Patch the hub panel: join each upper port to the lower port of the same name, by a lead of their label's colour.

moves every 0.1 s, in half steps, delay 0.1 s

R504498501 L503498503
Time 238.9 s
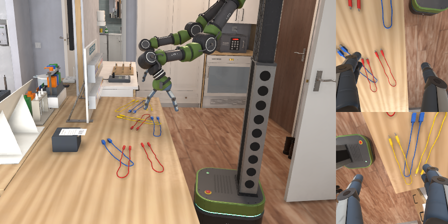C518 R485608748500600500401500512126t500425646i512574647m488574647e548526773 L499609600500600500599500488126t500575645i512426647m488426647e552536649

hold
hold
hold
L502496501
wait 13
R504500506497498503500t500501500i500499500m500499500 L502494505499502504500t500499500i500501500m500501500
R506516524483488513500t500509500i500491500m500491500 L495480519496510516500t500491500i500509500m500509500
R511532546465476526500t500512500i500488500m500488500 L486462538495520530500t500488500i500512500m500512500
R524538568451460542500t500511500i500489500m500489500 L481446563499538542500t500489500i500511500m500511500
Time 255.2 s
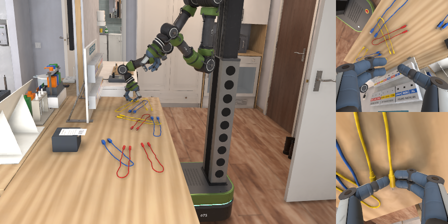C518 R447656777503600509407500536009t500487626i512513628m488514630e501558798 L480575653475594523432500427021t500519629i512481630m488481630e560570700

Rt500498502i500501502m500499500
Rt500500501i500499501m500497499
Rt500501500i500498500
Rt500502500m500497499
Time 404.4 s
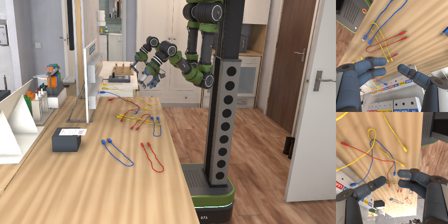C518 R461602760499595469600499494021t500480630i512519631m488519631e550592801 L479597645475594524431500427020t500519630i512482631m488482630e560592691

B501567498
B501565499
B500563498
B500560498
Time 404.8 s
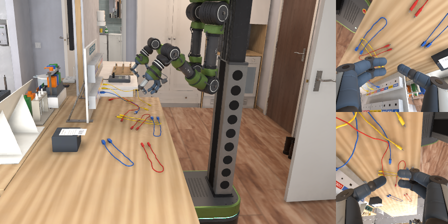C518 R464602731498595469600499493021t500480630i512519631m488519631e553592772 L481597616475594524431500428020t500519630i512482631m488482630e563592661

B500557498
B500552499
B500547499
B500541499
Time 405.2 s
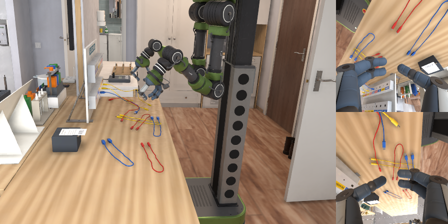C518 R467602707498595469600499493021t500480630i512519631m488519631e556592747 L484598591475594524430500428020t500519630i512482631m488482630e565592637

B500535499
B500528499
B500521499
B500514500
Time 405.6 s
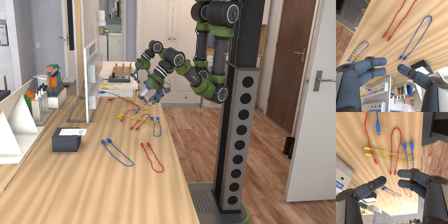C518 R469602690498595469600499492021t500480630i512519631m488519631e558592729 L485598574476594524430500428020t500519630i512482631m488482630e567592619

B500508500
hold
hold
hold
